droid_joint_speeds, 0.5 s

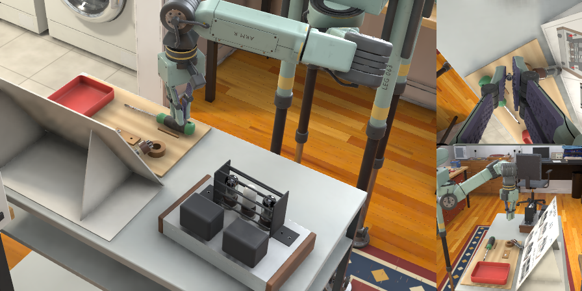R joints -32 115 75 104 62 98 -133, 630 -193 149, 0 1 -100, 83 -56 -1, 8. Torso joints 608. Base. Camera 1631 356 1037, -69 -32 -65, -45 89 4

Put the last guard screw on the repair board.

[0.59, -0.03, 0.28, -0.28, 0.12, -0.14, -0.01, 0.95, 0.000, 0.000, 0.000, 0.000]
